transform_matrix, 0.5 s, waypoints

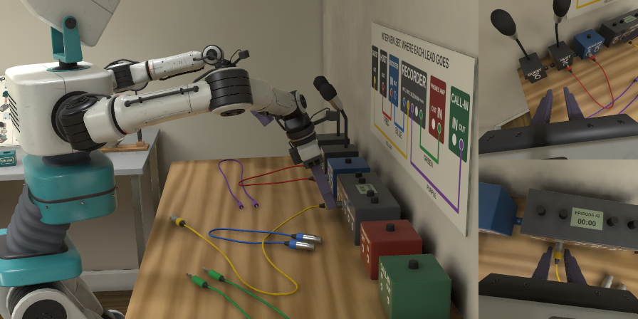R 612 -280 45, 32 -14 -94, -41 -91 0, 30. L 684 189 153, 46 -45 -76, -70 -72 1, 29. Base. Camera -215 -1595 598, 39 88 -27, 91 -42 -4
right matrix: 0.853 -0.409 0.323 0.612 -0.384 -0.912 -0.142 -0.280 0.353 -0.003 -0.936 0.045; gripper: 0.030
left matrix: 0.551 -0.696 0.459 0.684 -0.530 -0.718 -0.452 0.189 0.645 0.006 -0.764 0.153; gripper: 0.029
base: 0.000 0.000 0.000

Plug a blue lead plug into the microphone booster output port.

right matrix: 0.727 -0.578 0.372 0.531 -0.513 -0.816 -0.266 -0.296 0.457 0.003 -0.889 0.091
left matrix: 0.551 -0.696 0.459 0.684 -0.530 -0.718 -0.452 0.189 0.645 0.006 -0.764 0.154
